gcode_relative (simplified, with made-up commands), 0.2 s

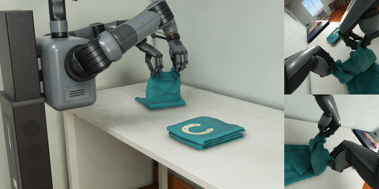R 506 64 177, -4 5 -100, 62 -79 -6, 1, tips 19 43 121, 25 60 125, 6 60 125, -13 52 121. L 628 51 178, 0 0 -100, 14 99 0, 0, tips 16 -44 121, 25 -61 126, 6 -57 125, -13 -50 121. Base. Camera -430 -1353 507, 51 82 -25, 85 -53 -3

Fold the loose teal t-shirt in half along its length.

T1 G91 G1 X-4.2 Y-25.8 Z-4.0 A-0.1 B-0.5 C-0.7 S0.0
T2 G91 G1 X-4.3 Y-26.2 Z-4.0
